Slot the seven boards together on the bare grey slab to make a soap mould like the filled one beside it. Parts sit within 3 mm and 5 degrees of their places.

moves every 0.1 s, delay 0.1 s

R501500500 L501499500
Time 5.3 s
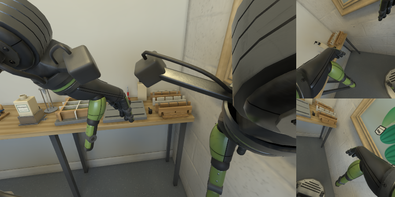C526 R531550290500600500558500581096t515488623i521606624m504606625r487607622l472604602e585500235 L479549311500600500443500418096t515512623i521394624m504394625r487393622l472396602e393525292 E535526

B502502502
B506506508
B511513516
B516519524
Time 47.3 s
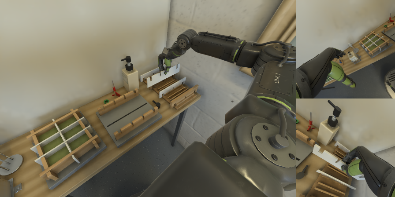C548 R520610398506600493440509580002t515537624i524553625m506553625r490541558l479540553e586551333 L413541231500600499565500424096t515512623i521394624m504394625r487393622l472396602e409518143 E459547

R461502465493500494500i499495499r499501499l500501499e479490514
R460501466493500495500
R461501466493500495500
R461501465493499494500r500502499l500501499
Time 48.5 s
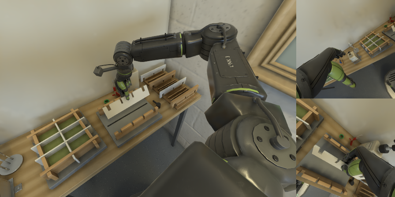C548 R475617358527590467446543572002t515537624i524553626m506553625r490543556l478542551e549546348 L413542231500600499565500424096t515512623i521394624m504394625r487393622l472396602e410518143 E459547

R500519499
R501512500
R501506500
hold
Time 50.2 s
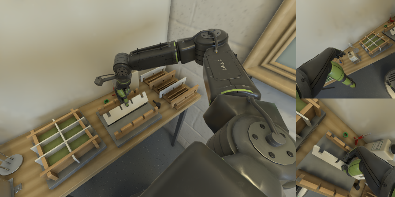C548 R474625358527590467446543572002t515537624i524553626m506553625r490543556l478542551e548549349 L413541231500600499565500424096t515512623i521394624m504394625r487393622l472396602e410518143 E459547

hold
R501503500502501503500
R500507501504501505500
R500507500e503501500
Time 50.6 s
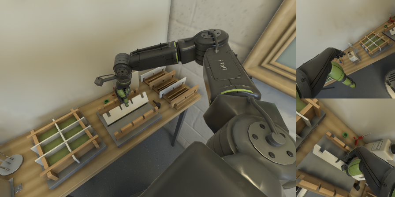C548 R474626358524592468445540574002t516537624i523553626m506553625r490543556l478542551e550550348 L413541231500600499565499424096t515512623i521394624m504394625r487393622l472396602e410518143 E459547

R500505500501500502500e499500500
R500504500
R501504499
R500500500
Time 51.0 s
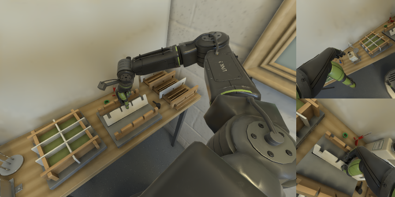C548 R474630358522593470444537574002t516537624i523553626m506553625r490543556l478542551e550551348 L413542231500600499565499424096t515512623i521394624m504394625r487393622l472396602e410519143 E459547

R500501500
R499501500
hold
R498500500
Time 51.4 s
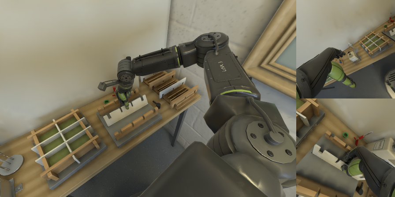C548 R474630358522593470444537574002t516537624i523553626m506553625r490543556l478542551e549551348 L413542231500600499565500424096t515512623i521394624m504394625r487393622l472396602e410519143 E459547

R498500500500500501500
R501498498504500504500
R503497495509501507500
R505497493511500509500
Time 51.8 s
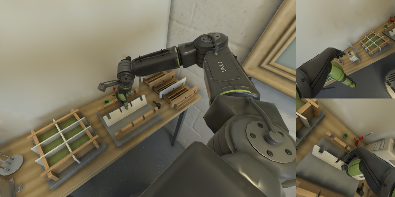C548 R474630358519595474443532576002t516537624i523553626m506553625r490543556l478542551e552552348 L413542231500600499565499424096t515512623i521394624m504394625r487393622l472396602e410519143 E459547

R506498493512500509500
R506499493512500509500
R506500493511500509500
R506501494511500509500
